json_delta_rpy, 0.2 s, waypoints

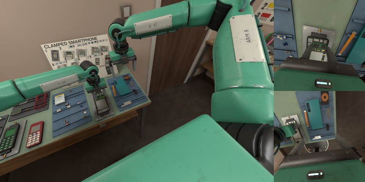R 566 -172 197, 0 -1 -100, -1 -100 1, 110. L 605 -5 31, 0 0 -100, -1 -100 0, 50. Base. Camera 126 -35 549, 60 -29 -75, -44 -90 0

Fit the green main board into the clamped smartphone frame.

{"right": {"position": {"x": -0.1, "y": -0.1, "z": 0.0}, "rotation": {"roll": -0.1, "pitch": 0.0, "yaw": 0.0}}, "left": {"position": {"x": 0.7, "y": 11.7, "z": 16.5}, "rotation": {"roll": -0.2, "pitch": -0.1, "yaw": 0.0}}, "base": {"forward": -0.2, "left": -0.7, "turn_left": 0.0}}
